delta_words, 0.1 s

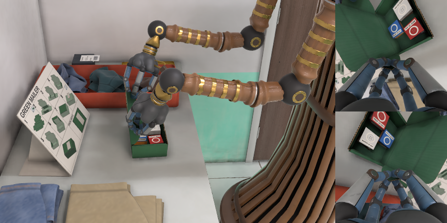R -125 817 1433, -34 85 -41, -94 -32 12, 4, tips 0 -11 178, 11 -1 179, 0 12 178, -12 1 179. L -95 817 1193, -43 85 32, 88 32 34, 3, tips 0 11 178, 12 1 178, 0 -12 178, -12 -2 178. Base. Camera 976, 1 53 85, 100 -2 0

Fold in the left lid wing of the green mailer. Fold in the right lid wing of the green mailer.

R right 11 near 10 tipnear 6 cw 13 tipright 2 close 4t500512492i480501488m501482489r519496488 L right 8 away 11 tipaway 6 ccw 13 tipright 1 close 3t500488494i483499489m500519489r519502489 B500500500
